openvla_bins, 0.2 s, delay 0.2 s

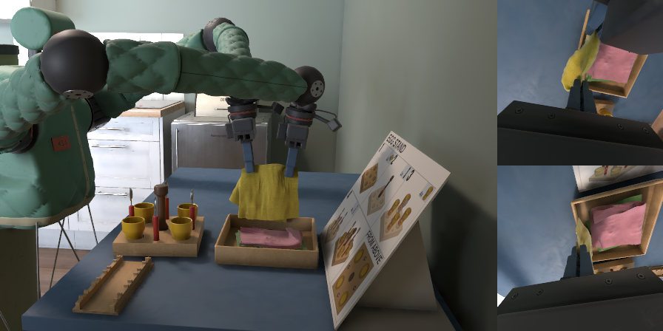R 98 14 1142, -15 95 28, -8 27 -96, 3. L 3 4 1149, 13 98 16, -7 17 -98, 3. Base. Camera 419, 2 -98 -22

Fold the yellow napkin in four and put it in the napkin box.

125 128 144 123 128 129 11 125 128 144 126 129 129 0 128 128 128
